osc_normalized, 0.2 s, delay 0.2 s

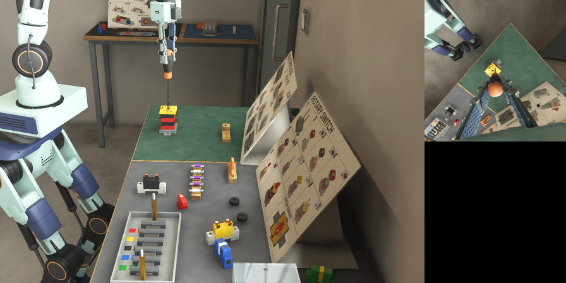R 385 242 269, 2 -2 -100, 25 97 -2, 31. Base. Camera 956 -1118 681, -25 86 -45, 96 30 2

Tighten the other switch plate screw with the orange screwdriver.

[-0.005, -0.005, -0.002, 0.009, -0.004, -0.703, 0.68, 0.000, 0.000, 0.000]
